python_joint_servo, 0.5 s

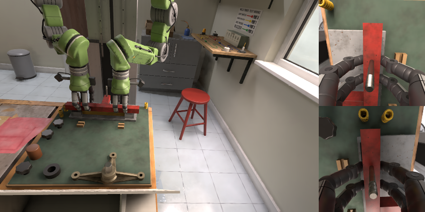R joints -33 -45 51 100 130 136 -17, 273 -66 67, -3 1 -100, -100 1 3, 19, tips 19 -18 146, 18 17 146, -18 18 146, -18 -18 146. L joints -30 -38 38 109 124 144 -27, 274 83 67, -3 1 -100, 100 -1 -3, 19, tips 18 17 146, 18 -18 146, -18 -18 146, -18 18 146. Torso joints 717. Base. Camera 872 153 487, -82 13 -55, 7 99 12
right.servo_j([-0.574, -0.791, 0.896, 1.738, 2.276, 2.371, -0.300])
right.gripper.move(0.019)
right.move_thumb(0.019, -0.018, 0.146)
right.move_index(0.018, 0.017, 0.146)
right.move_middle(-0.018, 0.018, 0.146)
right.move_ring(-0.018, -0.018, 0.146)
left.servo_j([-0.522, -0.665, 0.665, 1.903, 2.160, 2.513, -0.473])
left.gripper.move(0.019)
left.move_thumb(0.018, 0.017, 0.146)
left.move_index(0.018, -0.018, 0.146)
left.move_middle(-0.018, -0.018, 0.146)
left.move_ring(-0.018, 0.018, 0.146)
torso.move(0.717)
base.move(0.000, 0.000, 0.000)

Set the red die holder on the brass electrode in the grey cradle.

right.servo_j([-0.574, -0.781, 0.881, 1.735, 2.290, 2.355, -0.287])
right.gripper.move(0.005)
right.move_thumb(0.019, 0.008, 0.133)
right.move_index(0.018, -0.019, 0.126)
right.move_middle(-0.018, -0.017, 0.126)
right.move_ring(-0.018, 0.016, 0.127)
left.servo_j([-0.521, -0.653, 0.646, 1.899, 2.176, 2.493, -0.458])
left.gripper.move(0.004)
left.move_thumb(0.018, -0.006, 0.134)
left.move_index(0.018, 0.017, 0.127)
left.move_middle(-0.018, 0.017, 0.127)
left.move_ring(-0.018, -0.018, 0.127)
